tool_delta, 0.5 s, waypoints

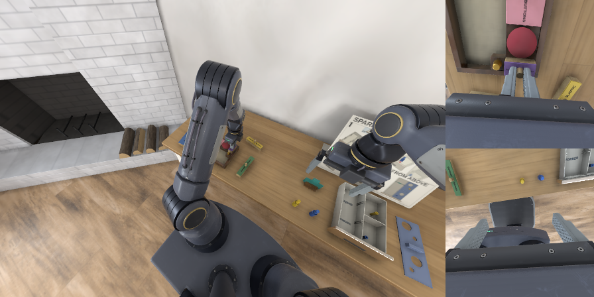R 312 403 174, 0 100 0, 80 0 -59, 110. L 58 672 497, 1 100 0, 54 0 84, 11. Camera 737, 0 82 58, 100 0 0

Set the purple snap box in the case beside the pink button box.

R500500500 L500500514500500500489
